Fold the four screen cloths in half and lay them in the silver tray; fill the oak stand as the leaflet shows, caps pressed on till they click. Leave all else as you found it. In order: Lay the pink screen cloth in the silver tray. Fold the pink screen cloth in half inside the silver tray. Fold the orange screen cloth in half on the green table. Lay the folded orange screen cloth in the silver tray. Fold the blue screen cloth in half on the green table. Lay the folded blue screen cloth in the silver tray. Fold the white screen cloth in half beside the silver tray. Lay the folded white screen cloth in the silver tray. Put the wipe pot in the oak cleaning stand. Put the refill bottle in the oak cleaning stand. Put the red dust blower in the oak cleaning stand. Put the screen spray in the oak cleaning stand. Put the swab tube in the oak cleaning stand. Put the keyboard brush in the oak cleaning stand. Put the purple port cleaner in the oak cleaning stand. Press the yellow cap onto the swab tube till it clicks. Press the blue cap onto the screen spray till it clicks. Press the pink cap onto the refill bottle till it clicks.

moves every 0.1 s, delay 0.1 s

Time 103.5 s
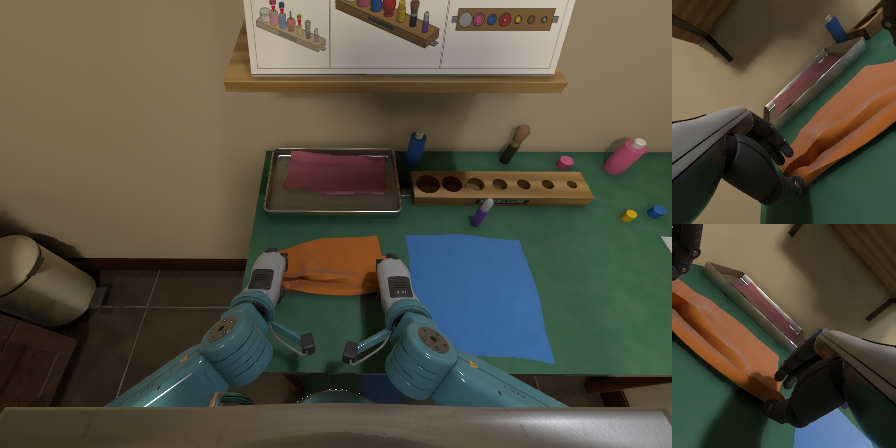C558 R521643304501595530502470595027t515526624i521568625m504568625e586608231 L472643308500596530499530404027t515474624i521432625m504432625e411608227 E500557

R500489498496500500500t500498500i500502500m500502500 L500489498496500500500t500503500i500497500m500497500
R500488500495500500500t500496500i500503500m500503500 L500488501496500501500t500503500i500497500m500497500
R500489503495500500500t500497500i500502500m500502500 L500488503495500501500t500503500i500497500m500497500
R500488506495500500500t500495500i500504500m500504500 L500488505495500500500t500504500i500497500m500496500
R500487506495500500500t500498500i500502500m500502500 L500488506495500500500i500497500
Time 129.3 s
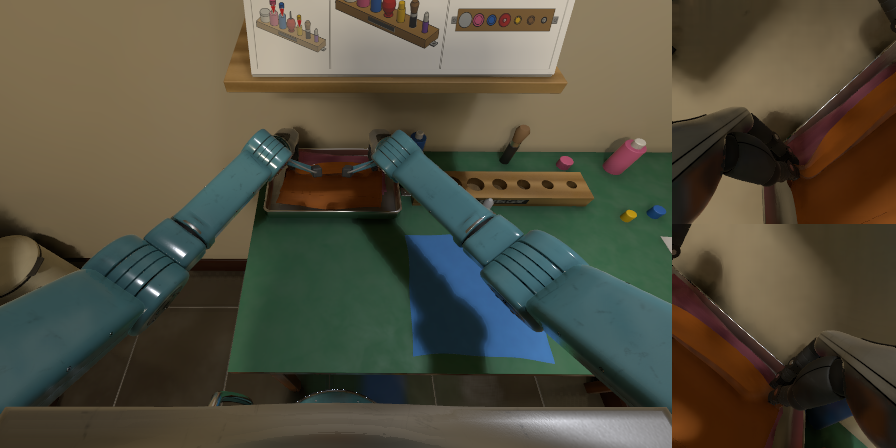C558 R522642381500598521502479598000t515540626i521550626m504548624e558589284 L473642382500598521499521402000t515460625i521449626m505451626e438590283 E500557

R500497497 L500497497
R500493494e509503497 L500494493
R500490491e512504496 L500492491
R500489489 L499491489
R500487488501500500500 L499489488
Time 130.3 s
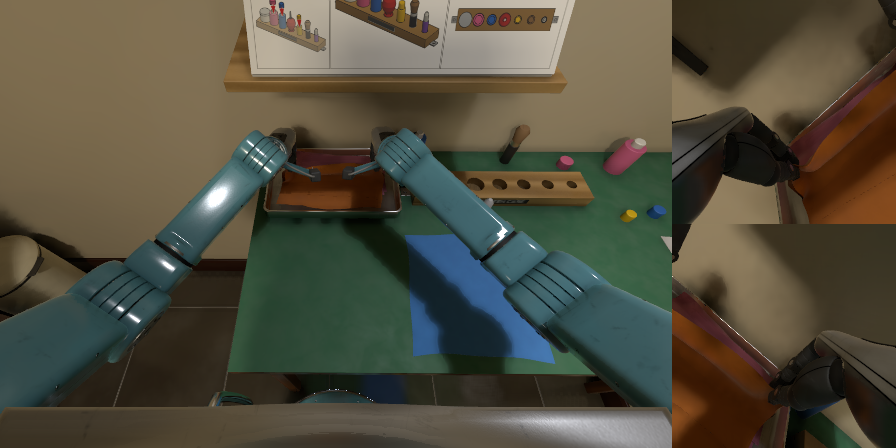C558 R522632372500597522502478597000t515540626i521550626m504548624e566594279 L473634372500597523499523403000t515460625i521449626m505451625e431596277 E500557

R500491487 L500493487
R500491487 L499493487501500500500
R500491486 L500493487
R500491486 L500494487
R500492487501500500500 L500494487
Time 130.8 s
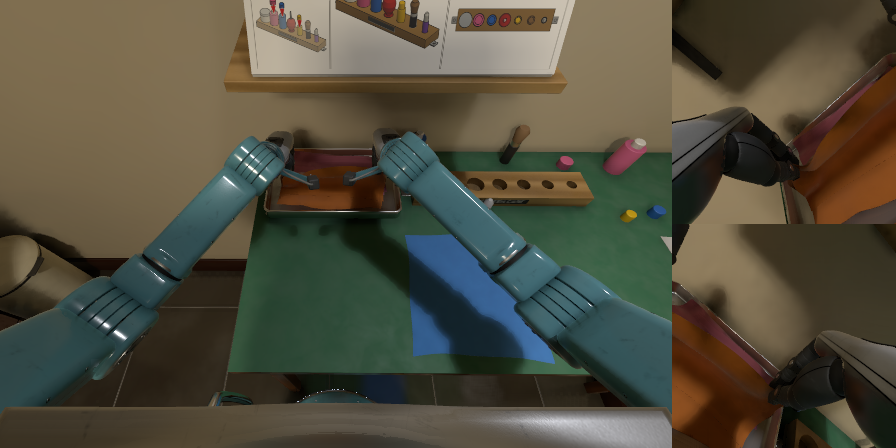C558 R522627365500597523502477597000t515540626i521550626m504548624e570596275 L473630366500597524499524403000t515460625i521449626m505451625e428598273 E500557

R499493488 L500495488
R500494490 L500496489
R500495492 L500496492
R500497494 L500497494
R500498496 L500498496
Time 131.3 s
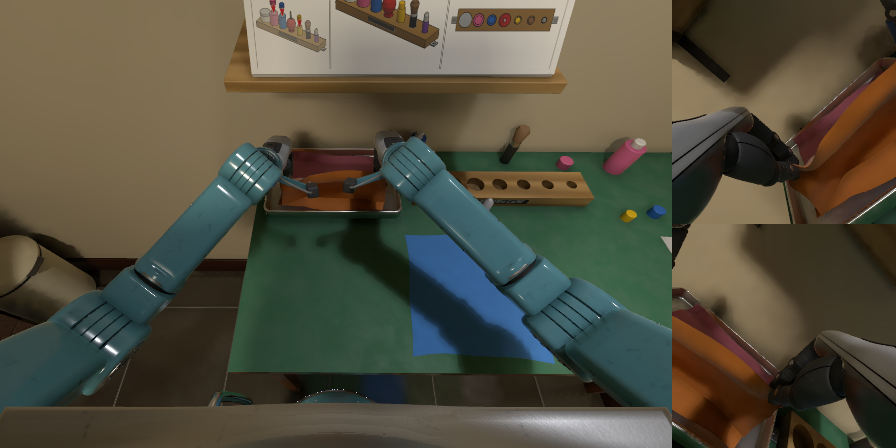C558 R522623359500597524502476597000t515540626i521550626m504548624e572598272 L473627360500597524499524403000t515460625i521449626m505451625e425600269 E500557

hold
hold
hold
hold
hold
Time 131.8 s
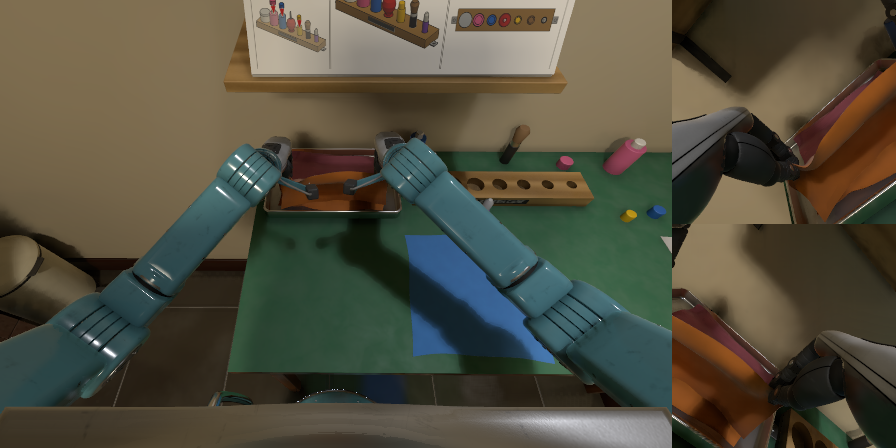C558 R522623358500597524502476597000t515540626i521550626m504548624e572598272 L472627358500597524499524403000t515460625i521449626m505451625e425601269 E500557

L500500500501500500500
hold
hold
hold
R500499498 L500500499
R500499496 L500500498499500500500
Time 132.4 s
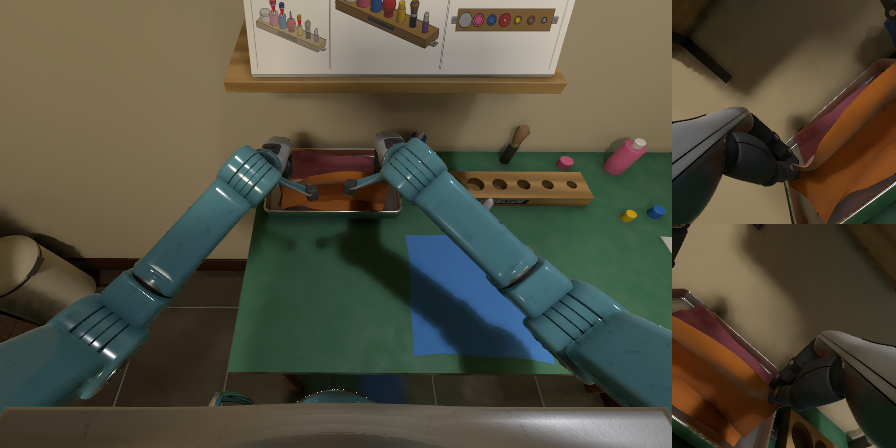C558 R522623358500597524502476597000t515540626i521550626m504548624e572598272 L473627359500597524499524403000t515460625i521449626m505451625e425601269 E500557

R500499494499500500500 L500500498
R500498494 L500499498
R500498495499500500500 L500499498499500500500
R500499496
R500501498499500500500 L500501500499500500500
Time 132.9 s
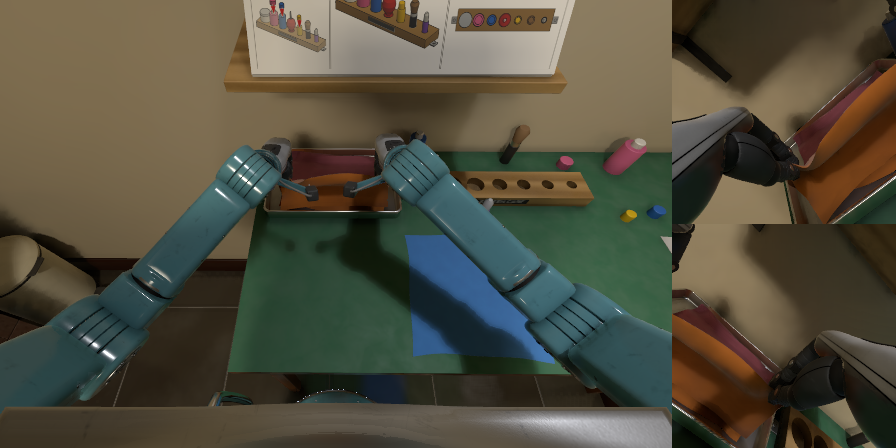C558 R522622355500597523502477597000t515540626i521550626m504548624e573599271 L473626357500597523499523403000t515460625i521449626m505451625e425601268 E500557

R500503501 L500502501
R500505503 L500503503
R500507503499500500500 L500505504499500500500
R500508504 L500506504
R500508505 L500506504
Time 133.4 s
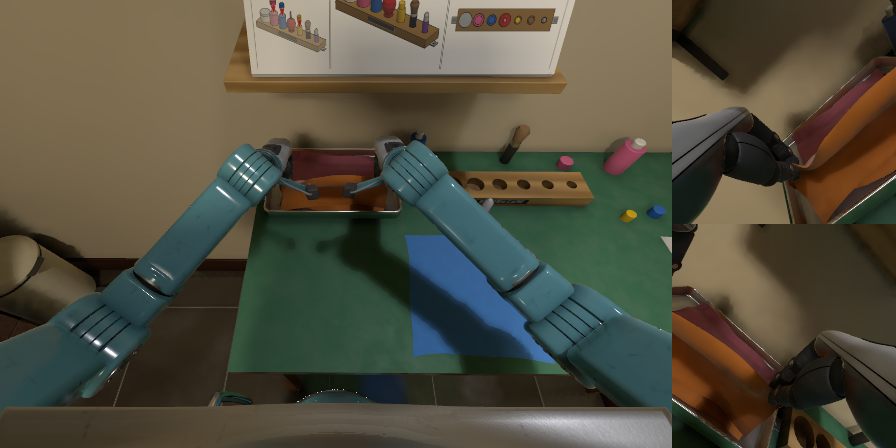C558 R522624355500598522502478598000t515540626i521550626m504548624e572599271 L473628358500598522499522402000t515460625i521449626m505451626e426601269 E500557

R500507506499500500500 L500506505499500500500
R500508507 L500506507
R500508511499500500500e498495508 L500507508498500500500
R500509513498500500500 L500507509
R500509514498500500500 L500507511498500500500
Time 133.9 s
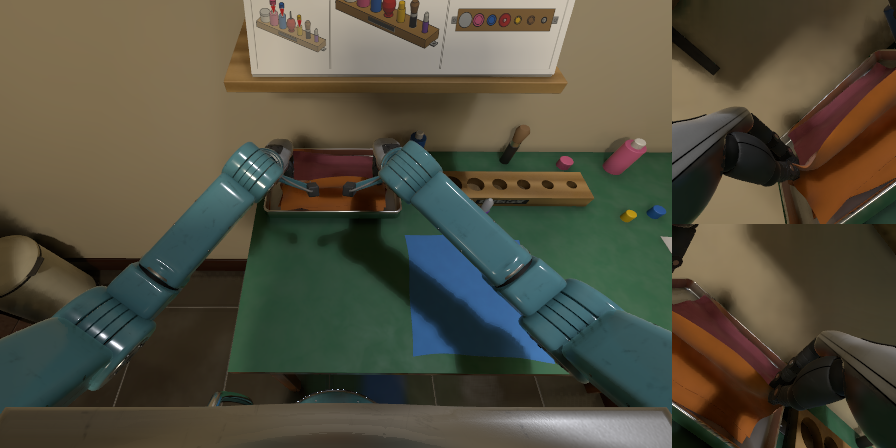C558 R522628359500598520502480598000t515540626i521550626m504549624e571598273 L473631361500598519499519402000t515460625i521449626m505451626e427600271 E500557

R500509514498500500500 L500508511
R500509513 L500507511498500500500
R501509513499500500500 L500507510
R500509512498500501500 L500507510499500500500
R500508512 L500507509499500500500
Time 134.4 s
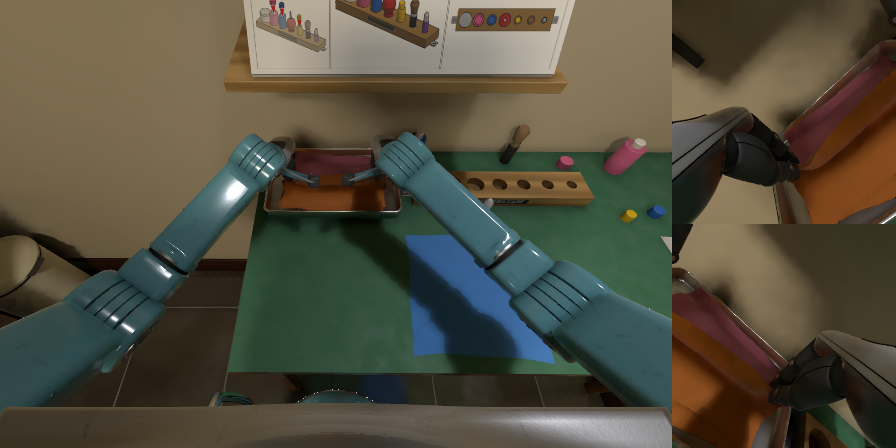C558 R522634366501599516502484599000t515540625i521550626m504549624e567595277 L473635367500599516499516401000t515459625i521449626m505451626e430597275 E500557

R500509512498500500500 L500507509498500500500
R500510512 L500507510498500500500
R500509512499500500500 L500507510498500500500
R501509511498500500500 L500507510
R500507510 L500506509499500500500
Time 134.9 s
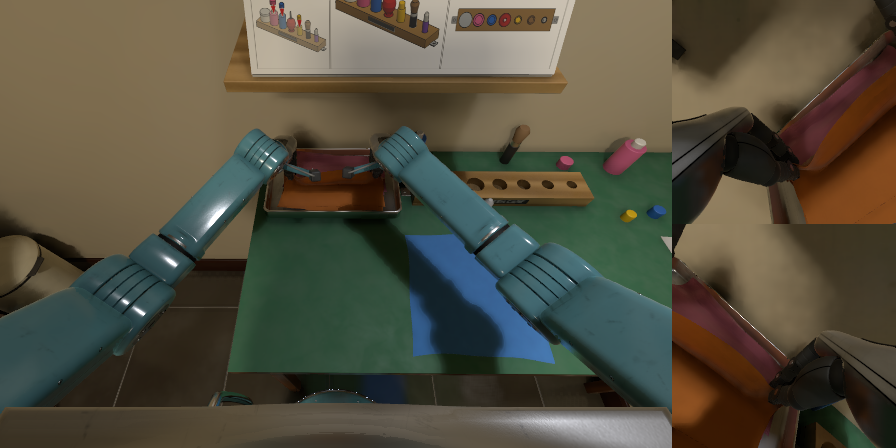C558 R522639373500599513502487599000t515540625i521550626m504549624e563592281 L473639372500599512499512401000t515459625i521449626m505451626e434594279 E500557

R500507509499500500500 L500505507499500500500
R500505506 L501503505499500500500
R500503504 L501503503
L500501502
hold
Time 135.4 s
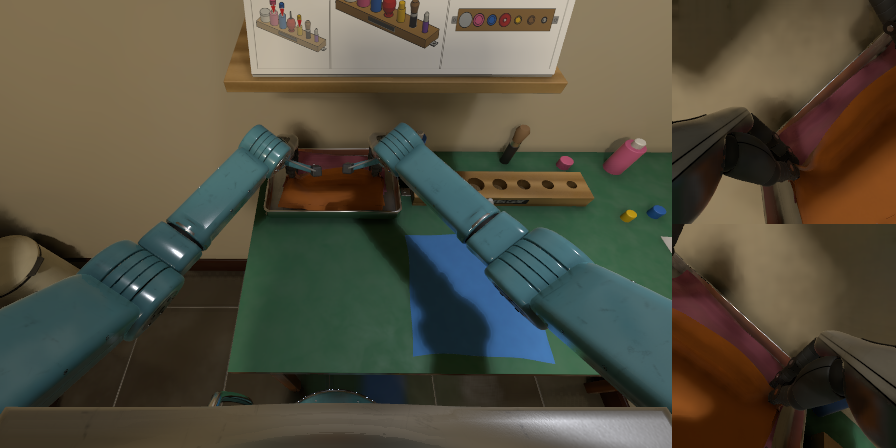C558 R522642377500599511502489599000t515540625i521550626m504549624e559589285 L473642375500599511499511401000t515459625i521449626m505451626e437591282 E500557

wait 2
Lt505462480
Rt504530486i498482491m501495496 Lt504471486i498517491m500508495
Rt502511495i499497498m501503500 Lt501490495i499504497m499498498
Rt501497499i500506500m500508501 Lt500503499i500494500m499492500
Rt501495499i500507499m500509501 Lt500505499i499494500m499492500
